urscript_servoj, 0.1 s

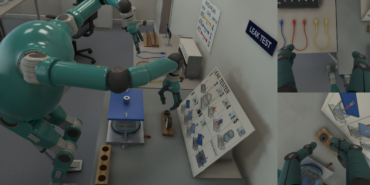R joints 115 47 -79 65 -86 88 -91, 641 -143 83, 0 -1 -100, 71 -71 1, 37, tips 0 -28 145, 12 27 147, -12 27 146. L joints 127 88 -77 125 -88 81 -27, 502 220 220, 39 -4 -92, -8 -100 1, 126, tips 0 84 140, 12 -83 142, -12 -82 141. Torso joints 360. Base. Camera 437 -1021 775, 5 81 -58, 100 -2 6
servoj([2.0095, 0.8130, -1.3781, 1.1292, -1.4967, 1.5343, -1.5964]) # right
rq_move(179) # right
set_thumb([0.000, -0.028, 0.145]) # right
set_index([0.012, 0.027, 0.147]) # right
set_middle([-0.012, 0.027, 0.146]) # right
servoj([2.2232, 1.5312, -1.3513, 2.1770, -1.5401, 1.4098, -0.4782]) # left
rq_move(0) # left
set_thumb([0.000, 0.084, 0.140]) # left
set_index([0.012, -0.083, 0.142]) # left
set_middle([-0.012, -0.082, 0.141]) # left
set_torso([0.360])
set_base([0.000, 0.000, 0.0000])

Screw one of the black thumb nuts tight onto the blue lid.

servoj([1.9873, 0.8018, -1.3827, 1.1242, -1.5090, 1.5113, -1.6042]) # right
set_index([0.012, 0.028, 0.147]) # right
servoj([2.2229, 1.5305, -1.3515, 2.1760, -1.5402, 1.4099, -0.4785]) # left
set_index([0.012, -0.083, 0.141]) # left
